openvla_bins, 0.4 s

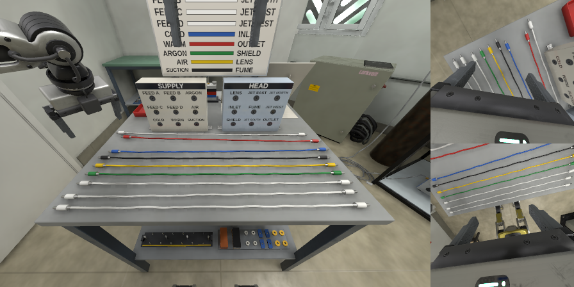R 0 -166 224, 0 76 65, 100 0 0, 110. L -336 -58 405, -30 56 77, 62 -51 60, 110. Base. Head 0 40. Camera 405, 0 -76 -64

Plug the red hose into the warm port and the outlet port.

163 137 157 140 153 148 143 124 126 145 131 118 124 134 128 128 128 128 128
